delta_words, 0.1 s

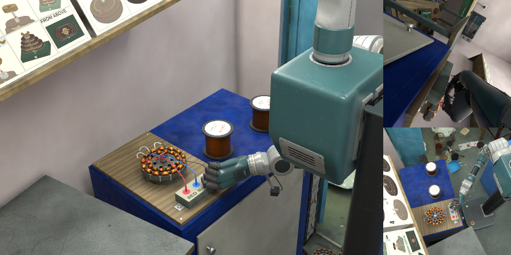R -13 924 1123, -78 23 58, -59 0 -81, 0, tips 17 39 106, 20 54 108, 6 45 63, -10 43 56, -22 42 51. Base. Camera 969, -3 56 83, 100 5 0

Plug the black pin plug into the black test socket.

R down 5 tipaway 0t504517488i503483488m500500500r500500500l501500500 B500500500
